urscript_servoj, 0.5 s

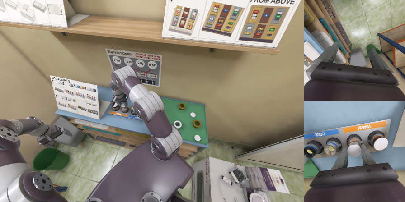R joints 3 46 22 73 0 39 50, 531 -217 95, -1 0 -100, 80 60 -1, 42. L joints 5 46 14 78 0 42 -5, 536 229 129, 0 0 -100, 0 100 0, 94. Torso joints 748. Base. Head -42 53. Camera -1 -50 816, 45 -41 -80, -67 -74 0
servoj([0.0597, 0.8011, 0.3837, 1.2794, -0.0007, 0.6839, 0.8674]) # right
rq_move(142) # right
servoj([0.0840, 0.7955, 0.2504, 1.3601, -0.0012, 0.7347, -0.0831]) # left
rq_move(0) # left
set_torso([0.748])
set_base([0.000, 0.000, 0.0000])
set_head([-0.7378, 0.9210])

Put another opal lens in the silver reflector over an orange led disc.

servoj([0.0592, 0.8144, 0.3878, 1.2731, -0.0004, 0.6720, 0.8682]) # right
rq_move(156) # right
servoj([0.0841, 0.7965, 0.2500, 1.3590, -0.0011, 0.7355, -0.0832]) # left
set_base([0.000, 0.000, 0.0004])
set_head([-0.7351, 0.9203])
